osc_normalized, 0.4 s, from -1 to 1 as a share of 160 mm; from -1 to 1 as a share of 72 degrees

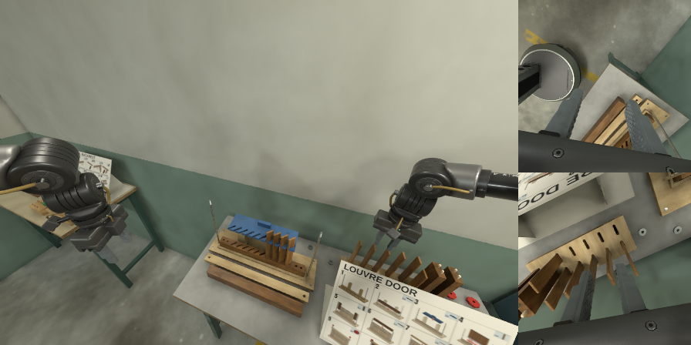R 444 -472 297, 1 0 -100, 65 76 0, 28. L 460 350 384, 0 0 -100, 100 -9 0, 52. Base. Camera 138 -10 834, 82 -9 -56, -11 -99 0

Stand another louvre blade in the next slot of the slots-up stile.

[-0.305, -0.589, -0.106, 0.000, -0.001, 0.101, 0.49, 0.000, 0.000, 0.000, 0.000, 0.000, 0.000, 0.06, 0.000, 0.000, 0.000]
